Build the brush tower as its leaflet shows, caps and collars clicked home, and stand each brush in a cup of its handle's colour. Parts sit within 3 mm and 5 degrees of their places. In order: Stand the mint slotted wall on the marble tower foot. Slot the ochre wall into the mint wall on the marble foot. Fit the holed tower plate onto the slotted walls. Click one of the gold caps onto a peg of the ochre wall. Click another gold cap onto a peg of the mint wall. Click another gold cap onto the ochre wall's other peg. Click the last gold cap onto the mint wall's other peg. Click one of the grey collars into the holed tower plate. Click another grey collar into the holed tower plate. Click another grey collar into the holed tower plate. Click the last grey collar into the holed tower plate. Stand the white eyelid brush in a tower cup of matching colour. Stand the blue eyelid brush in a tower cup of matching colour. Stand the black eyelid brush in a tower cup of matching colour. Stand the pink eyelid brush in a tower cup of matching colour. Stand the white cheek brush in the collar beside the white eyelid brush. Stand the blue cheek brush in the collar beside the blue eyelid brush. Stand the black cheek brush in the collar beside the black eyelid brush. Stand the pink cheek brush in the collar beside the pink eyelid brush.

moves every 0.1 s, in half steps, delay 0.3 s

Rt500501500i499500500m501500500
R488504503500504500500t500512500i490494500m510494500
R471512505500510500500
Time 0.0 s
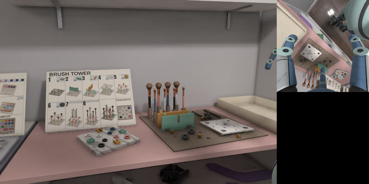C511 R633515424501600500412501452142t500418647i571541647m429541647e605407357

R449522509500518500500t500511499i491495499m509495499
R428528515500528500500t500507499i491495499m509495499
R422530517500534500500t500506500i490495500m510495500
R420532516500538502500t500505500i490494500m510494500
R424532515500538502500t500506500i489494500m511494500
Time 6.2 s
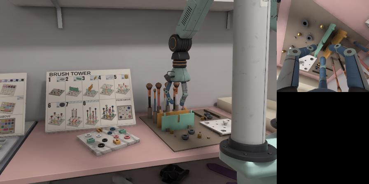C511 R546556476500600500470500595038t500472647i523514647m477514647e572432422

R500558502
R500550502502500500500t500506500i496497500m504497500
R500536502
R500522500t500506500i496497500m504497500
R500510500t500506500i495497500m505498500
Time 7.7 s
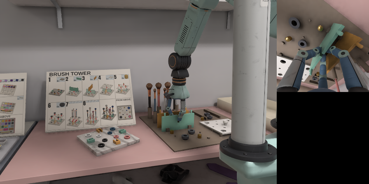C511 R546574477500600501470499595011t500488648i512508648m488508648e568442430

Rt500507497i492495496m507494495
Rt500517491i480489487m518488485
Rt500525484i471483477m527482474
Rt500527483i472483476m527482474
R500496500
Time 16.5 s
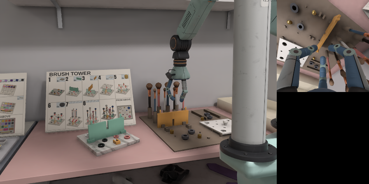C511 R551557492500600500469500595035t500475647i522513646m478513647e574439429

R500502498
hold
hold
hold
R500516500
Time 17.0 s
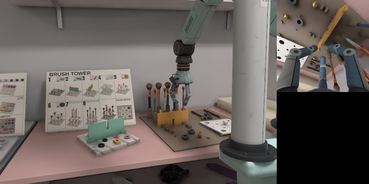C511 R554561493500600500469500595035t500475647i522513646m478513647e574441432

R500532498
R498544498502502500500
R498546498t500505500i496498500m504497500
R500538498
R500524500t500505500i496498500m504497500
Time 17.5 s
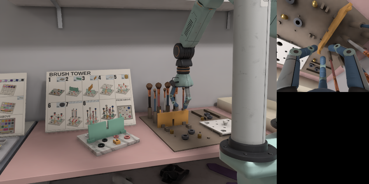C511 R554565493500600500469500595035t500475647i522513646m478513647e574443433

R500512500t500505500i496497500m505498500
Rt500505500i496497500m505498500
Rt500505500i496498500m505498500
Rt500505500i496498500m505497500
Rt500505500i496498500m505497500
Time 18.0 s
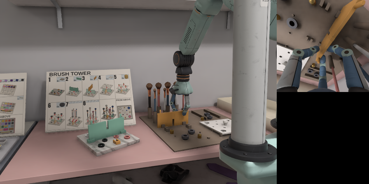C511 R554573493500600501470499595022t500482647i517510647m483509647e573447436

Rt500503500i496497500m505497500
Rt500500499i498498500m506496499
Ri500500499m506495499
Rt500500499m506495499
Rt500507497i493496496m507495495
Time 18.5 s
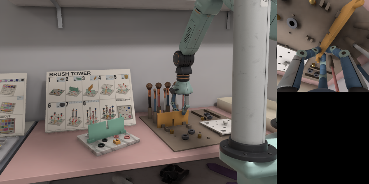C511 R554573493500600501470499595012t500486647i513508647m489508648e573447436

Rt500519491i479487487m521487484
Rt500529482i468481474m531481469
Rt500531479i469481472m531479467
Ri470481471m531479468
Ri470481472m531479468
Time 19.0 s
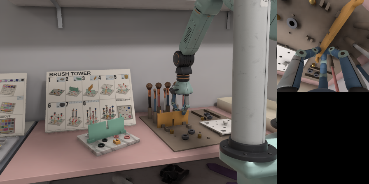C511 R554573493500600501470499595003t500487646i507505644m496505646e573447436

R500496500t500529480
R500482500
R500464500500496500500
R494442495500486500500
R483428492500476500500
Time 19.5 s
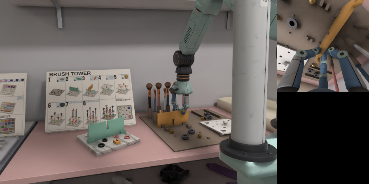C511 R554572493500600501470499595002t500488646i506505644m496505645e573447436

R467428487498470500500
R453436483498466500500
R446450481500464500500
R440462480500462500500
R436472480498462500500
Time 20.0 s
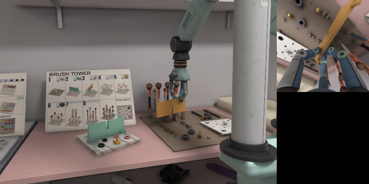C511 R548555491500600501452499588002t500488646i506505644m496505645e573439429

R438480478498464500500
R438486478500464500500
R440488480500464500500
R442494480498464500500
R442496480498462500500
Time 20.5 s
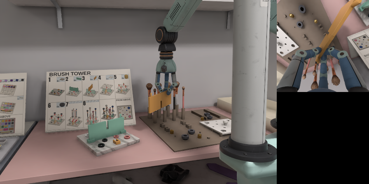C511 R532547485501600501424500565002t500488646i506505644m496505645e567435423

R442496480500462502500
R442496480500464502500
R444496479498464500500
R442496480498464500500
R440496480500464502500
